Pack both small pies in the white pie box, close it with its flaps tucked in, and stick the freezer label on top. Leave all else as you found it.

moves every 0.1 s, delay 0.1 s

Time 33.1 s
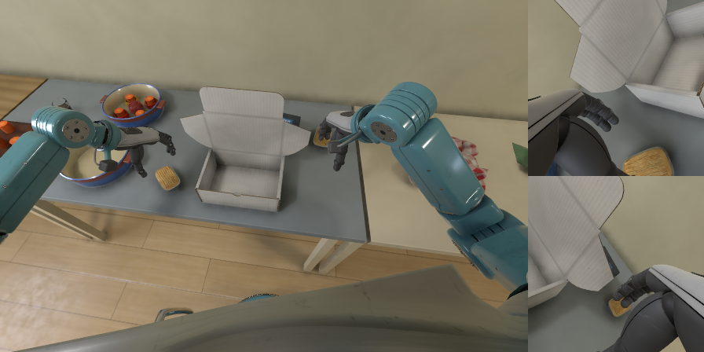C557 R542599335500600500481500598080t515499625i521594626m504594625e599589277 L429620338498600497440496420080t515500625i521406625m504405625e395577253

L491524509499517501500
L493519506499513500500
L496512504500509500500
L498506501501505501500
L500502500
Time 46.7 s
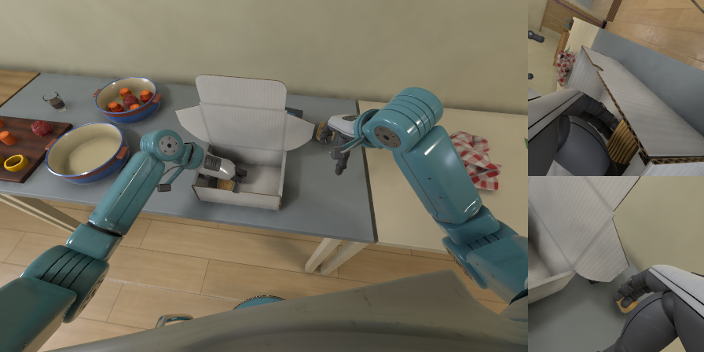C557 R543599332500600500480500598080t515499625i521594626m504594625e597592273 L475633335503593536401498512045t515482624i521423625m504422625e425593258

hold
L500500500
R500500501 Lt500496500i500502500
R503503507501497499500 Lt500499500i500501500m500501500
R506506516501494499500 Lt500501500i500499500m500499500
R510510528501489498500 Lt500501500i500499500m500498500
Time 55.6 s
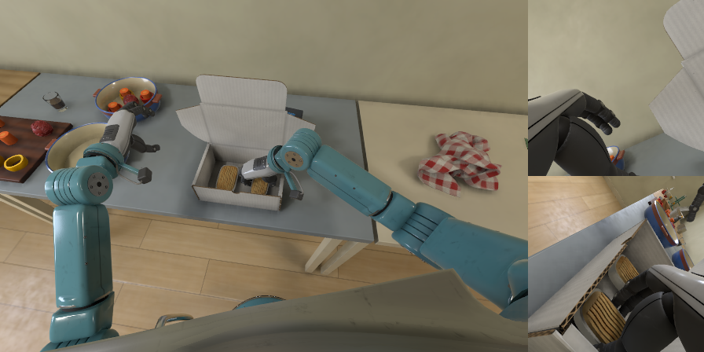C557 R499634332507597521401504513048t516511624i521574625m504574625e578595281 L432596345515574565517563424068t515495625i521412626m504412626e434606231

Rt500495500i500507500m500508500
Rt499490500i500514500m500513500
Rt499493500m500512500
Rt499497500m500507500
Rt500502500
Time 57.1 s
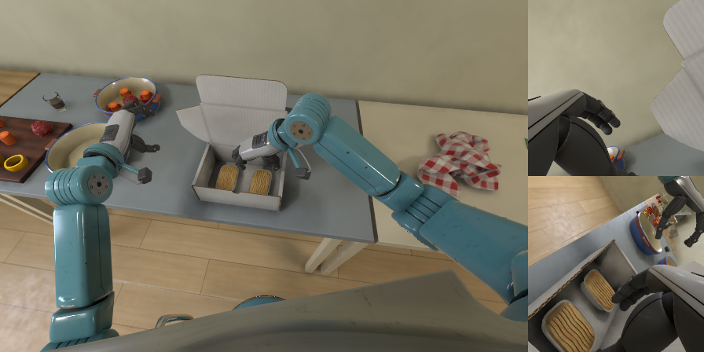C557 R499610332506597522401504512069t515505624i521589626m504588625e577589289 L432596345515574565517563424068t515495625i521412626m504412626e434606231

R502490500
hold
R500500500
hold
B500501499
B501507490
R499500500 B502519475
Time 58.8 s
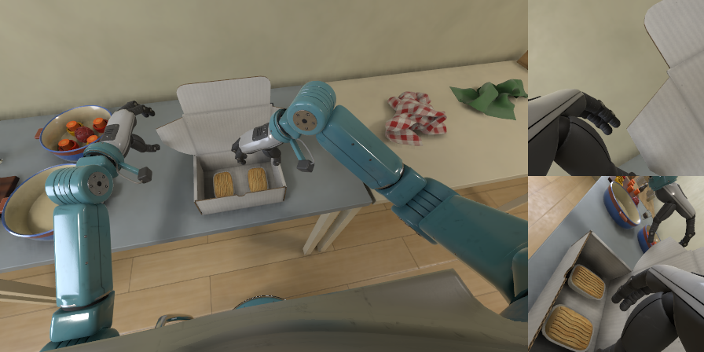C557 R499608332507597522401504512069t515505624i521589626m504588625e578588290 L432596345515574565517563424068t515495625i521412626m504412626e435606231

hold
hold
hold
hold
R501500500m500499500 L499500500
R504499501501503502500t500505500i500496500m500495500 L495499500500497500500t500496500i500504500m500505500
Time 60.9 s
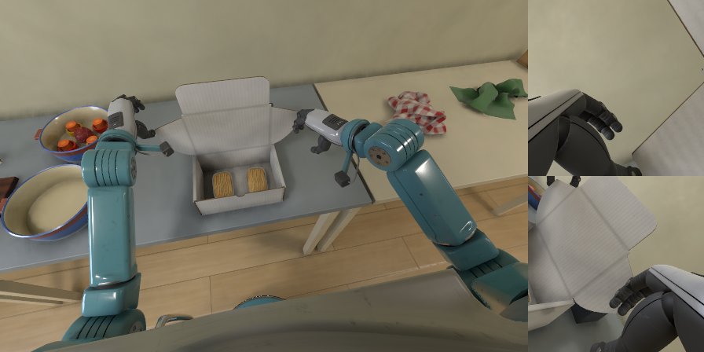C557 R531600346481589542444455570050t515514624i521579626m504579625e596598259 L426594352494574566541563434050t515486625i521421626m504421626e442605239

R508495521503516510500
R505495523504515510500
R504495524504515510500
R504495524503516510500
R504494524503516510500
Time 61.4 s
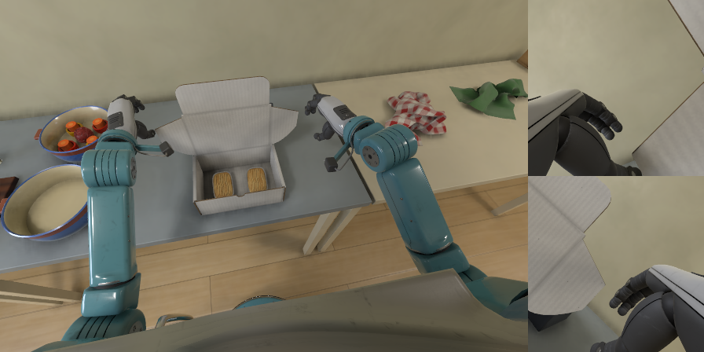C557 R535597358478582552476443579050t515514624i521579626m504579625e580605257 L426594352494574566541563434050t515486625i521421626m504421626e442605239

R504495523504515510500e473504506
R503495523504515509500e479501508
R500496522503514509500e479500510
R492497518502510507500e481499510
R485500513502506503500e486498510
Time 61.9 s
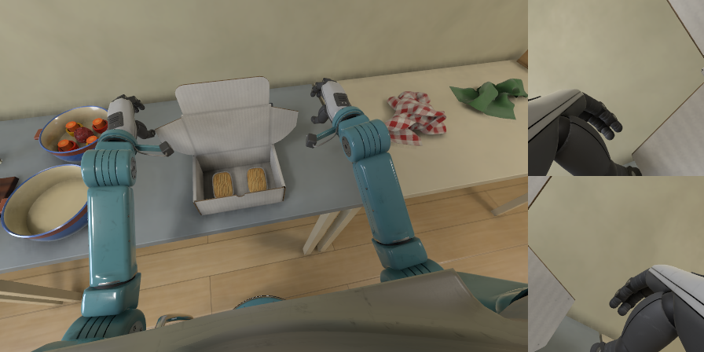C557 R535594370479575562508438578050t515514624i521579626m504579625e568605262 L426594352494574566541563434050t515486625i521421626m504421626e442605239

R484501508e491498508
R487502504e495499506
R493501502e499499503
R498500500
hold
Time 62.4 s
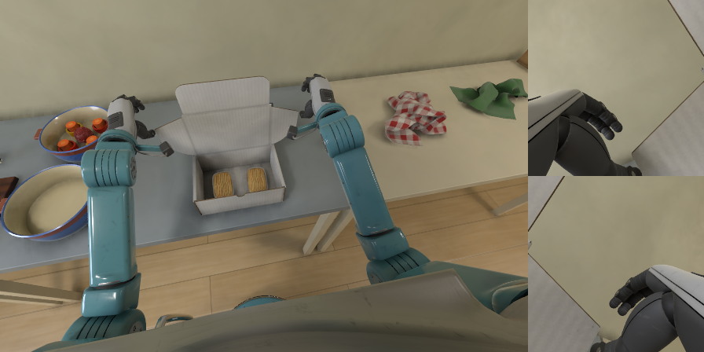C557 R529594373480574564511437577050t515514624i521579626m504579625e565605264 L426594352494574566541563434050t515486625i521421626m504421626e442605239

hold
R498500499 L502500499
R496500497499500501500e503500500 L505500498e498501498
R493500494e505500500 L509500497500500501500e497501496
R492500492e504501498 L511501495e498501495
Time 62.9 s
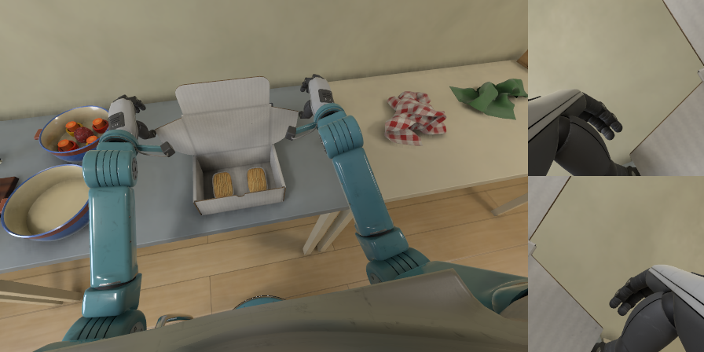C557 R528594372480574564512437577050t515514624i521579626m504579625e566605264 L428594352493574566541563434050t515486625i521421626m504421626e442606238

R493501490e503501496 L511501493e500502493
R494501488e505502494 L510500491e498502492
R495500485500499501500e510501494 L510500488500500499500e494502489
R494500482499499502500e514501494 L512500484500501498500e491502487
R492500479498499503500e513501493 L516501483499502497500t504501500e490502487
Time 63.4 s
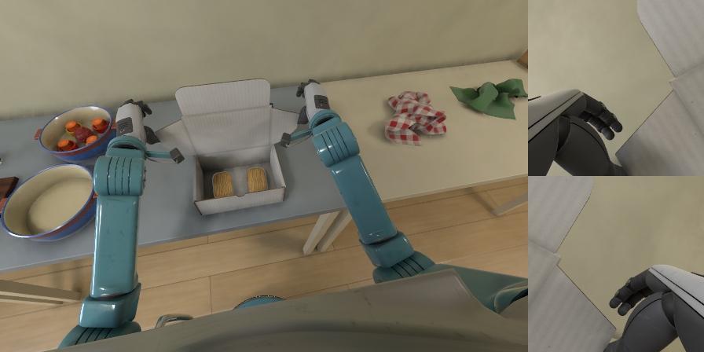C557 R525594366479574563512438577049t511515624i521579626m504579625e571605261 L433594347493574566541563434049t511485624i521421626m504421626e439607232

R489501477497498504500t506498500e508501492 L519501483499502495500t506502500e491501489
R485501478496497505500t507498500e505501493 L521502486498503493500t508502500e491500492
R484502481494496507500t507498500e502501495 L521503489497504491500t508502500e489499496
R485503487492495510500t506498501 L519503493496505489500e485498500
R487503491491494511500 L516503496496506486500e481496504
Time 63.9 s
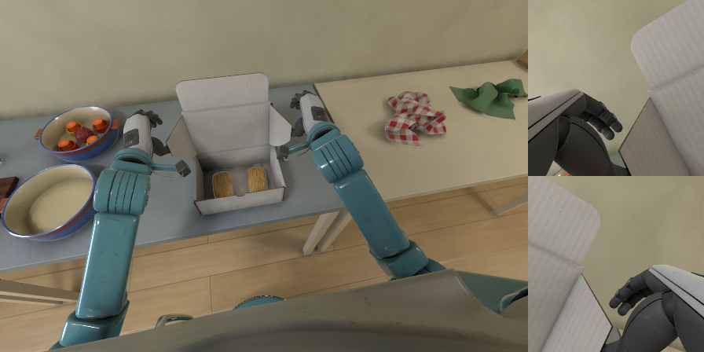C557 R519595355469577556512445583050t515514624i521579626m504579625e574605259 L443595339506577564543556429050t516486624i521421626m504421626e432607229

R490502496491493512500 L511502499495507485500e482496505
R493502499490493513500 L507502501495507484500t502501501e486496505
R495502500489493513500t502500500 L505503502495507484500
R495503500489492513500 L505503502495508484500t501501501
R495504501490492513500t501500500 L504503503495508484500t501501500
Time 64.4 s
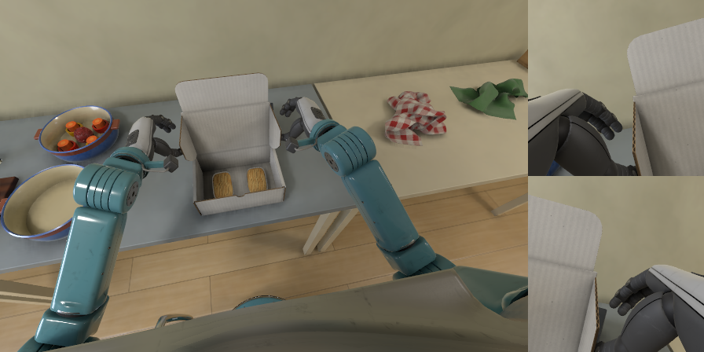C557 R514596352446576536511464593051t517514625i521579626m504579625e579604263 L449597339535576555547537420050t517486625i521421626m504421626e424604231

R495504502490493513500 L503504503495507484500t501501500
R496503502490493513500 L503504504495507484500
R495504502490492514500 L503504504495508484500t501501500
R495504503489492514500t501500499 L504504504495508484500
R494504502489493513500 L505505504495507484500
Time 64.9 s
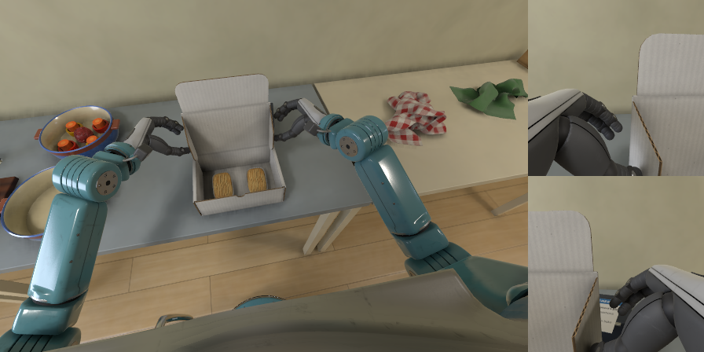C557 R511598352425565513503484599050t516514625i521579626m504579625e584601267 L451598340563566542542516411050t516486625i521421626m504421626e417601233

R491504501490493512500 L507504505495507485500
R489504501491493512500 L509504505496506486500
R489503500494495508500 L510503504497504490500
R491501499497498504500 L510502502498503494500
R494501498t501499501 L507500501t501500500
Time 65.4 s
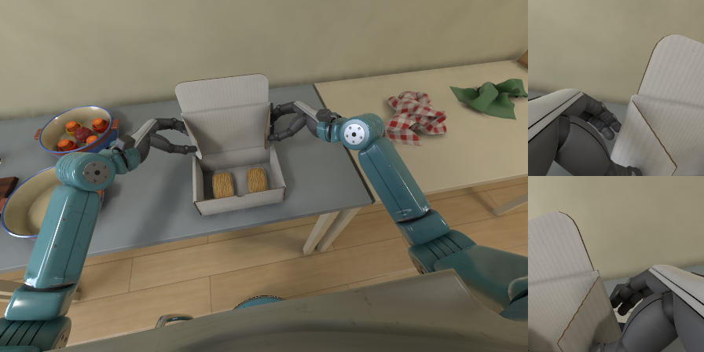C557 R506599352414551495493500600050t515515624i521579626m504579625e584599271 L456600342581551530534501406050t515486625i521421626m504421626e416600237

R497500499499500501500
Lt501500499
hold
R499501500t501503500i500497500m500497500 L501500500t500497500i500503500m500503500
R496501500t500509500i500491500m500492500 L504500500500499500500t500491501i500509500m500509500
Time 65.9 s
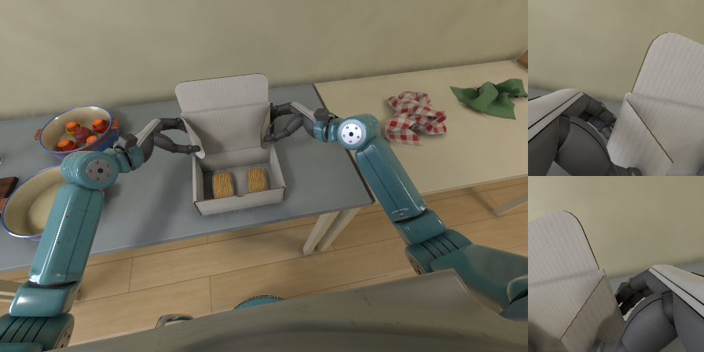C557 R504599352413549494493501600050t515514625i521579626m504579625e583599271 L458599342581550529533500406050t515486624i521421626m504422626e416600237

R492501499501500499500t500512500i500488500m500488500 L507501501t500488501i500512500m500513500
R489501499t500512500i500487500m500488500 L510501502500499500500t500489500i500513500m500513500
R488501500t500511500i500500499m500501500 L511500503t500488500m500500499
R488501500t500502499i500498499m500500499 L510500504t501496499i500501499m500501499
R490500501t501504498i500497499m500500499 L509500504t502493498i500502498m500501498
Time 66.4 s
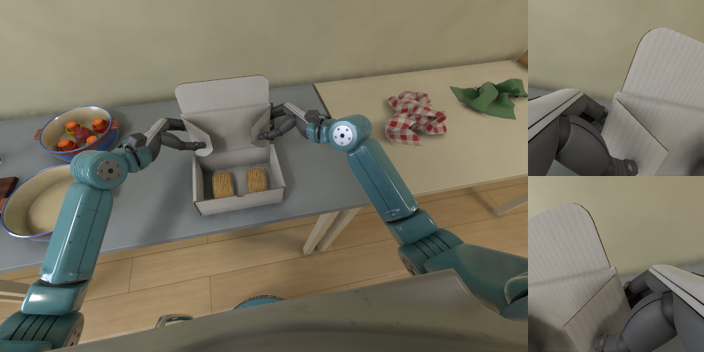C557 R499600351414550494493500600029t515526625i521569625m504571625e579600271 L462600343581550530534500406026t514474625i521434626m504431625e420601238

R492500502 L508500505t502492497i500506498m500504499
R493500502t501504499i500495499m500496499 L506500504t502493498i500506498
R495500502m500497500 L504500503t502493498i500508498m500505499
R496500502 L503500503
Rm500499500 Lt501495499i500506499m500504500
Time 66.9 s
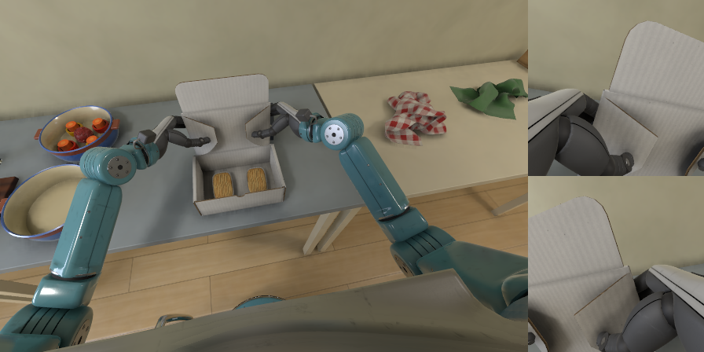C557 R496600352414550494493500600021t515528623i521563624m504566625e577600273 L465600346581550530535500406015t515468622i521439624m504437624e422601240

R499500501t501502500i500499500m500499500 Li500505499
Ri500499500m500499500 L501500501t501495499i500505499m500503500
Rt501502500i500499500m500499500 Lt501495499i500505499m500503499
Rt501503500i500499500m500498500 Lt501494499i500505499m500503499
Ri500499500 Li500505499m500503499
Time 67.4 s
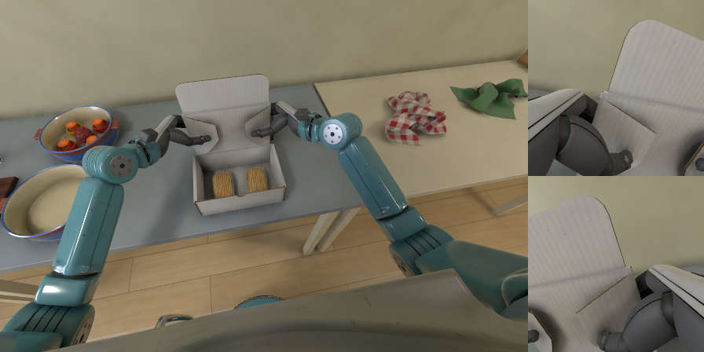C557 R496600353414550494493500600019t515529623i521562624m504565625e576600273 L465600346581550530535500406009t515465622i521442624m504440624e422601241

Ri500498500 L500500500
Rt501503499i500498500m500499500 Lt500499500i500503500m500502500
Rt501504499i500497500m500498500 Li500502500
R501500500t501502500i500500501m500501500 L500500499i500501500m500501500
Rt500495501i500507501m500506501 L499500498t500499500i500500499m500499500
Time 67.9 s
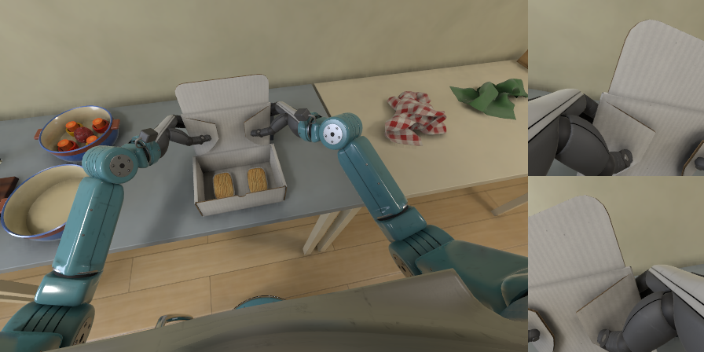C557 R496600353414550494493500600016t515531623i521560625m504563625e577600273 L465600346581550530534500406007t515465623i521443624m504442624e422601241

R504499499t500490501i500513501m500510501 L497499497t500501500i500499500m500498500
R508499499t500489500i500513500m500510500 L494498495500499500500t500501500i500498500m500498500
R515498500500501500500t500491500i500508500m500506500 L487497493500498500500t500502500i500498500m500498500
R522496502500502500500 L479496492500497500500t501503499i500497499m500496499
R526495502500503500500t501497500 L474495491500496500500t501512500i500488500m500488500
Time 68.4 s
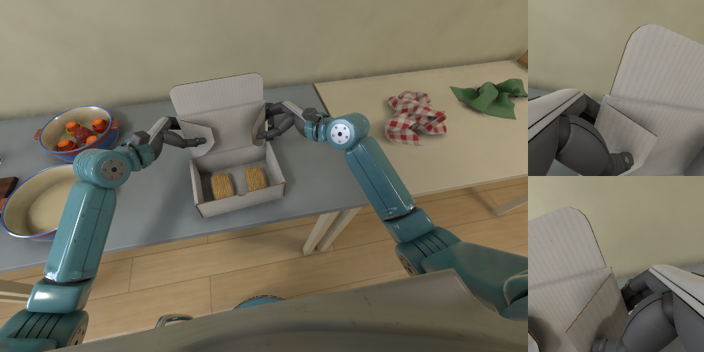C557 R502598353414550495495500600042t514518624i521574625m504575626e581600272 L459599343580550532537500407016t515469623i521439624m504438624e419601237

R529495502t501499500 L473494491500496500500t500520501i500479501m500483501
R527494498503502499500t501501500 L475490494499498502500t500524500m500484501
R523495493506502498500t500502500 L478484501498501505500t500514501i500490501m500490501
R518494486511501496500 L482475509497506509500t500503500
R515494480515500494500t500502500 L486469515496509513500
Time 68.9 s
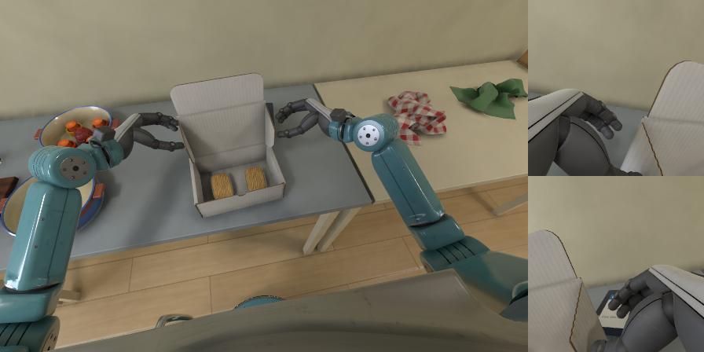C557 R515596351415553503498491600042t515518624i521575625m504575625e591599266 L447591342577557531537501407058t515492624i521418625m504419625e410596239

R512494477517500493500 L490465519495510515500t500496500
R511494476518500493500 L493464519495509515500t500498500
R505494475518500493500 L502465519495507516500
R498495474517500493500 L513467520496505517500
R491497474517500493500 L522469520496502518500
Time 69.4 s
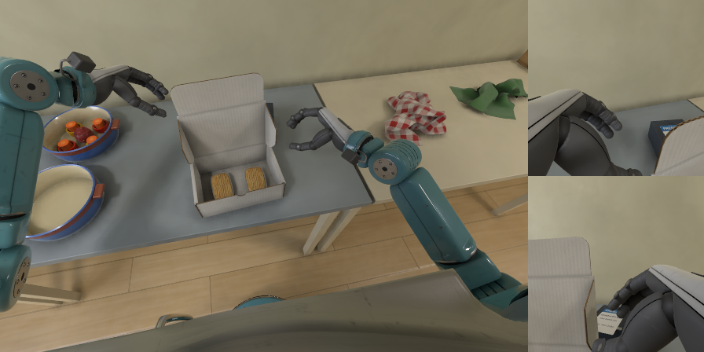C557 R520593339423559522495460591040t515519624i521575625m504575625e597600250 L446574351560578514523500403055t515488624i521418626m504418625e404578263

R486498474517500493500 L527470520496500519500
R482497474518500493500 L530474518496500519500
R480497476518500493500 L532480516497500519500
R476499484518500493500 L534490513497500519500
R472500493517499493500 L537500511496500519500e529469523
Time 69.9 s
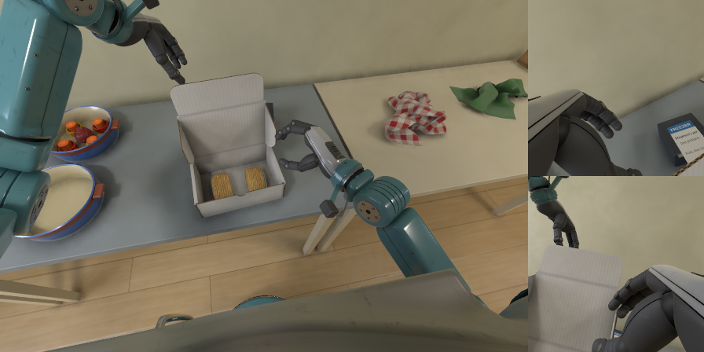C557 R510592327430558543489433573040t515519624i521575625m504575625e589604235 L460563360530595507522500402055t515488624i521418626m504418625e417559283

R469501499517499493500 L538506510496500518500e531470520
R468501503517500493500 L537507509497500518500e537475517
R468501507517500493500 L531506506498500515500
R468500512517500493500 L521504504499500510500
R469500519516500494500 L511503502499500505500
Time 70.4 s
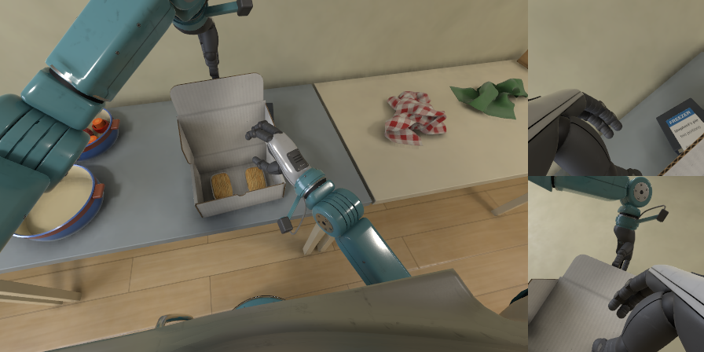C557 R494591330437550560479415548040t515519624i521575625m504575625e575608238 L476566364501600500522500403055t515488624i521418626m504418625e434547291

R470500526514500494500
R476500525511500495500
R483500519508500497500
R490500511504500498500
hold
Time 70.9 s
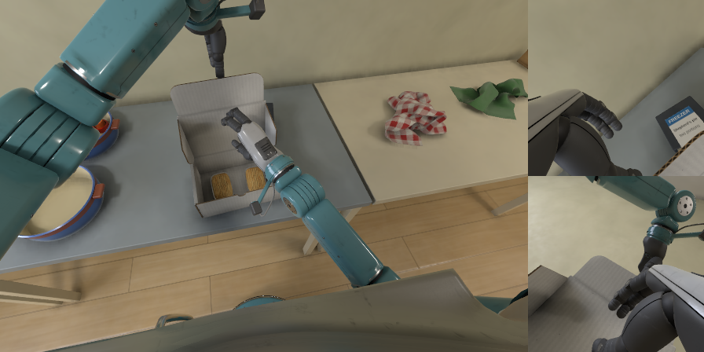C557 R482591341441542569473409532040t515519624i521575625m504575625e566608249 L477567364500600500522500403055t515488624i521418626m504418625e436546291

hold
hold
R499500502500498500500 L498500499500498500500
R497500505500496500500 L496501496500497500500
R496500506500495500500 L495501492500496500500
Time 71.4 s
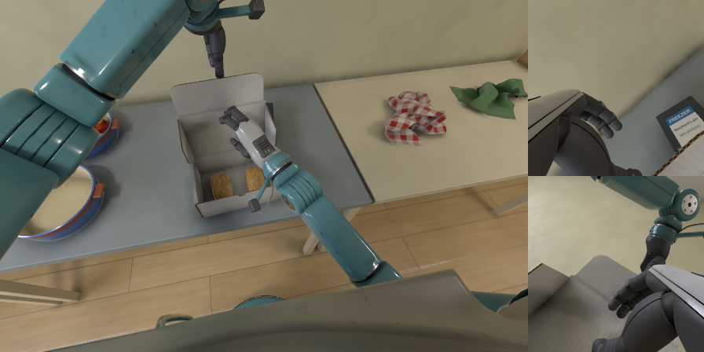C557 R482591342439542567471409531040t515519624i521575625m504575625e568607253 L476567364500600500525500403055t515488624i521418626m504418625e435547291

R496500506500496501500 L495501488500496500500e489500498
R497500504500497500500 L499501483500497500500e486498498
L503502480e487497499
R500503501500500500500 L506504479e488497498
R500507501 L506507480e489497498
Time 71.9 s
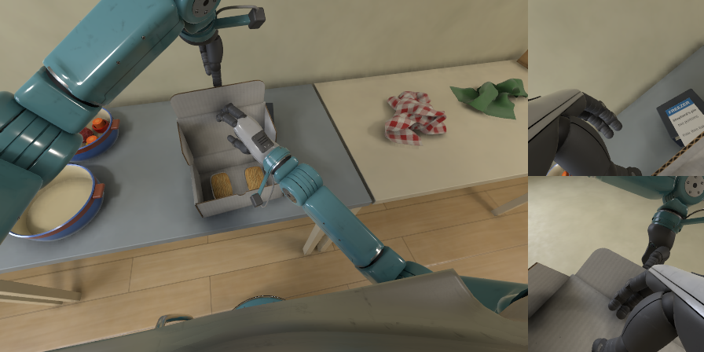C557 R480591343436542564471409529039t515519624i521575625m504573625e570606257 L476568355500600500529500404052t515485624i521418626m504418625e429546290

R500512501m500503501 L506511480t500504501e489498498
R500515502 L506515482e490500498
R500516503m499503501 L504519485t500507501e491500498
R500516502 L504521488t499508500e492500498
R505513496 L503518491t499509500e494500498
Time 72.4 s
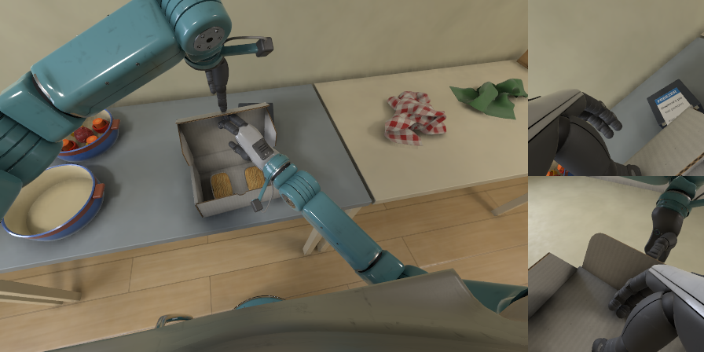C557 R480598343436541565471409529040t515519624i521575625m504574625e570607255 L479574347500600501529500404051t516484625i521418626m504418625e423545289

R511510488m499502501 L502514494t499510500e496500499
R521506478 L500509497e497500499
R530502470 L499505500
R536500466m500499499 L500504500t499498500
R539500468499501499500 L501507498t499496500
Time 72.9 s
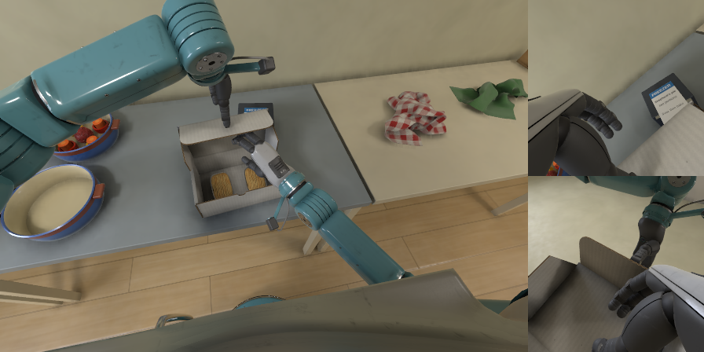C557 R493600330436542565470409530041t515519624i521575625m504576626e582606243 L480578345500600500529500404062t515496624i521418626m504418625e422545289

R543498478496503497500 L501513496t499494500
R548497490494506496500 L501518493t500493500
R550496497493507495500 L502520492t500492500
R550495502493508494500 L503521490502500501500t499493500
R546495512491510493500 L504520486503500501500t499494500
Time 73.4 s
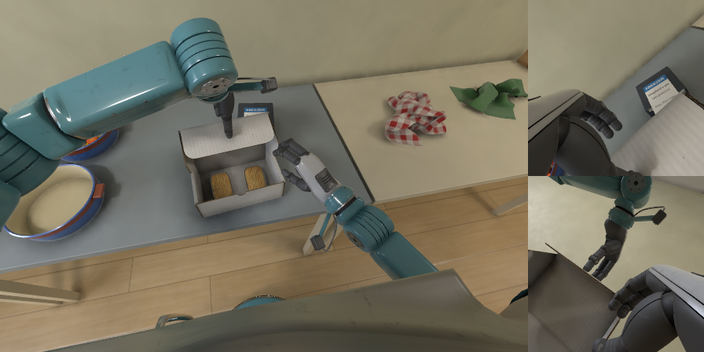C557 R519599325446553565467415542040t515519624i521575625m504575625e599598230 L481585340500600501529501404056t515490624i521418626m504418625e421550287

R540496523490511493500 L505520482505500502500t500495500
R534497531490512493500 L505520480508500503500
R529497534491512494500 L505521479511500504500
R519497525493509496500 L505522480514500504500e501514496
R510499514496505497500 L505523481516500504500t499499500
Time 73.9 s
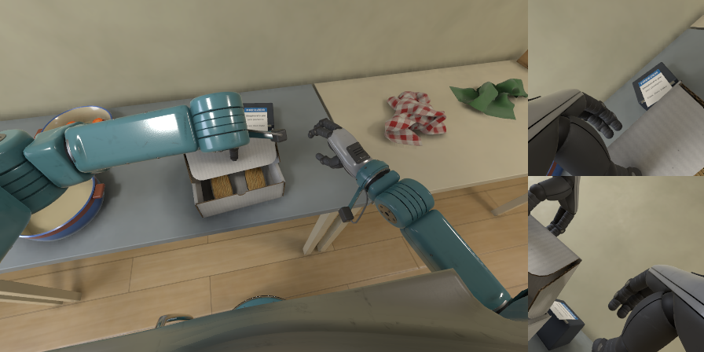C557 R536598339466569563468428561040t515519624i521575625m504575625e602598237 L484595330495599516528517406053t515487624i521418626m504418625e421557285

R504500506 L503519485514500504500
L503515490510500503500
R500500500 Lt499500500
L500504500502500501500
hold
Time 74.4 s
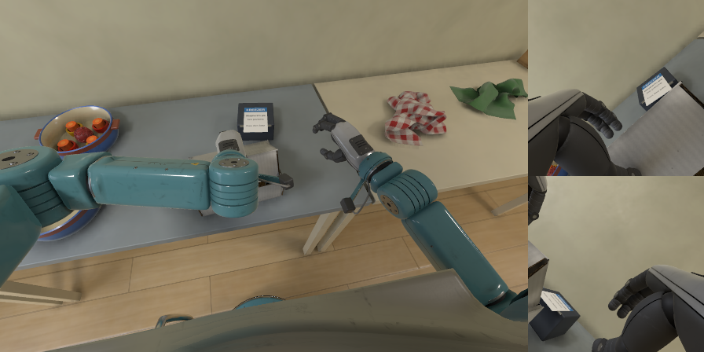C557 R537597340468570563468429563040t515519624i521575625m504575625e602598238 L485600326491595531527532409054t515487624i521418626m504418625e423562284

hold
hold
R496500504499497498500
R492500509499493496500 Lt500500501
R488500516498488494500
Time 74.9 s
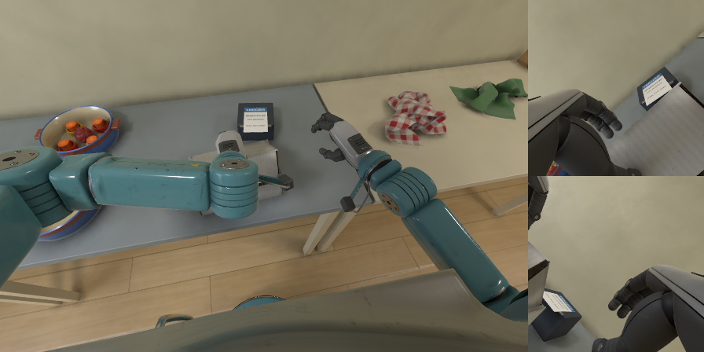C557 R536597342467572561463430562040t515519624i521575625m504575625e604596243 L485601326491595531527532409055t515488624i521418626m504418625e423562284

R485500519498485492500
R485500520497484490500 Lt500499500
R484500520497483490500
R484500521497483491500
R485500521497483491500
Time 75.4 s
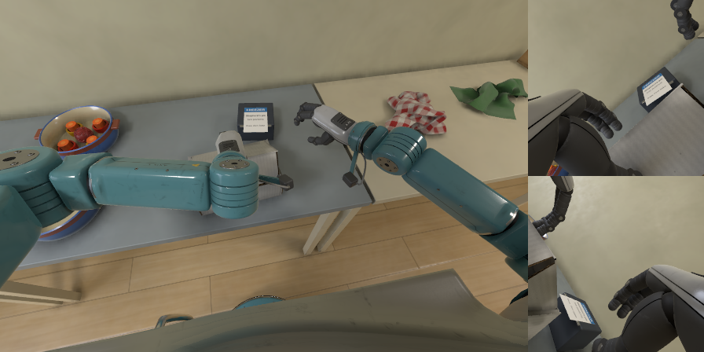C557 R527598352464580548436442549040t515519624i521575625m504575625e615579271 L485601326491595531527532409056t515489625i521418626m504418625e423562284

R485500521497483491500 Lt500498500
R484500520497483491500 Lt501497500
R480501518498484491500 Lt501497499
R475504514498483490500
R468507509497483490500
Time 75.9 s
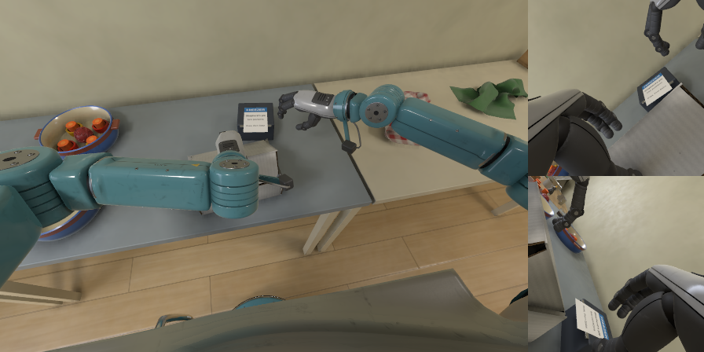C557 R517599361467588533414457529040t515519624i521575625m504575625e608565293 L485601326491595531527532409055t515488624i521418626m504418625e423562284

R465509506497483491500 Lt500498500
R464511505497483491500
R464512505498483491500
R464511505498484491500
R464511505498484491500 Lt500500501
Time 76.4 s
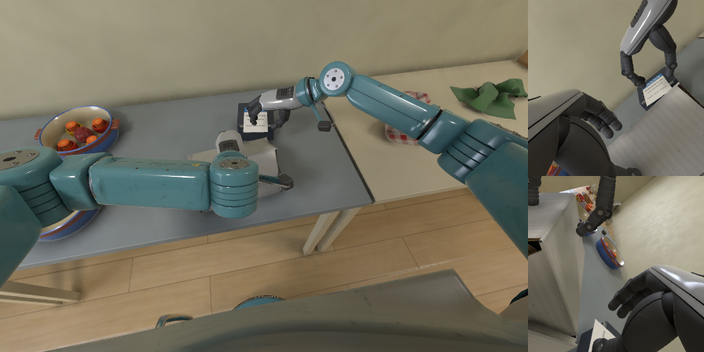C557 R498605363474595520404473502040t515519624i521575625m504575625e585565306 L485601326491595531527532409054t515487624i521418626m504418625e423562284

R467514503498485491500
R471517501498488492500
R478520498499491494500
R483523495499494496500
R486525493499495497500
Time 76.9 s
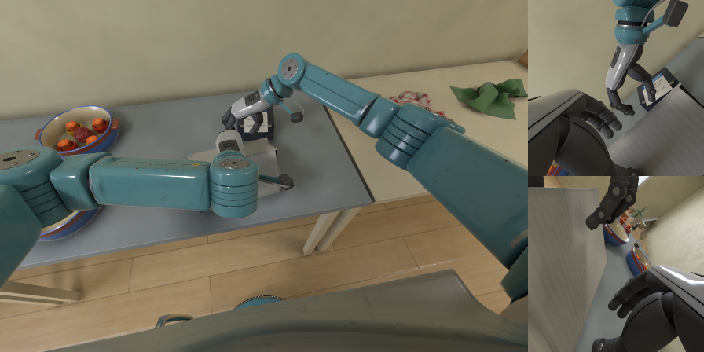C557 R485615362482598512403485482040t515519624i521575625m504575625e561563310 L485601326491595531527532409055t515488625i521418626m504418625e423562284

R487523492500496497500
R492516492500498498500
R498509491 Lt500499499
R502504489 L500501500
R503503487500501500500 L500501499501501500500
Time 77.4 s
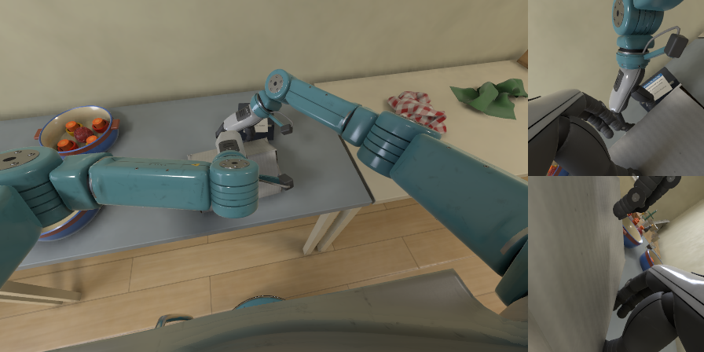C557 R482622357485598511403487478040t513519624i521574625m504575625e558566308 L485601326491595531527532409056t515490624i521418626m504418625e423562284

R504503487500502500500t503500501 L499502496502502500500
R504503489499503500500t504500501 L499503494502502500500
R504503491 L499503494501502501500t501496500
R503503492499502500500t505500500 L498503496501502501500
Rt506500500i501499500 Lt501496501
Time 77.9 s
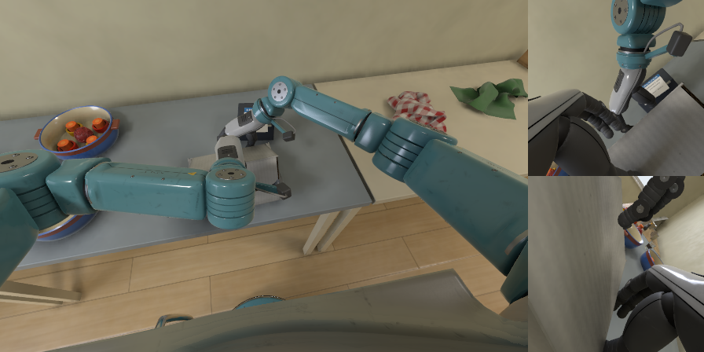C557 R483622353485598511402488482041t513519624i520575625m504575625e565568308 L485601323491594533524534409057t515490624i521418626m504418625e422563283

L499502500501500500500
Rt506500500i502499500 Lt500495501
L500501501
Rt506501500 Lt500495500
hold
